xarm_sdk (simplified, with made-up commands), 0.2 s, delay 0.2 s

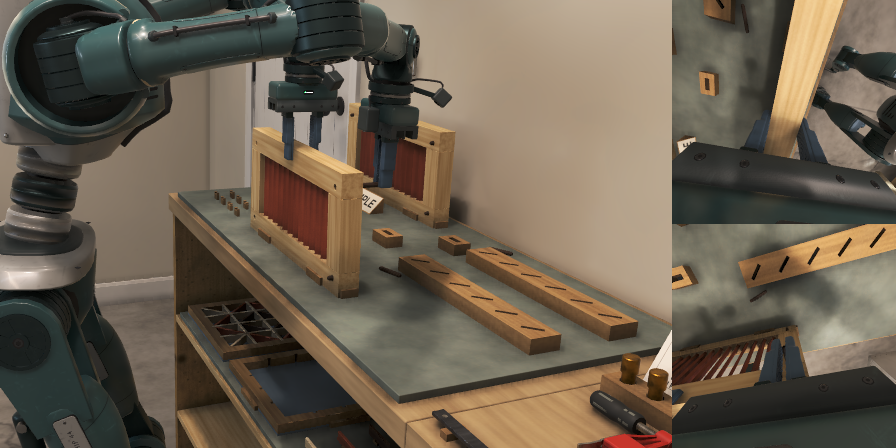R 492 -80 194, -3 -1 -100, 21 -98 0, 7. L 391 88 204, 0 -1 -100, -98 -20 0, 35. Base. Camera 131 -1316 484, 22 94 -27, 98 -22 4
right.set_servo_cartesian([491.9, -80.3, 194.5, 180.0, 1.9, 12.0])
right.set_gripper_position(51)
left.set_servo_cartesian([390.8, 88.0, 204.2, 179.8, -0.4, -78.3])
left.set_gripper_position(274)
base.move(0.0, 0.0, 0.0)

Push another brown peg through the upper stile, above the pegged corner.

right.set_servo_cartesian([473.5, -84.6, 194.5, 180.0, 1.4, 12.0])
right.set_gripper_position(2)
left.set_servo_cartesian([391.9, 88.3, 203.7, 179.9, -0.3, -77.8])
left.set_gripper_position(0)
base.move(-0.1, 0.0, 0.0)
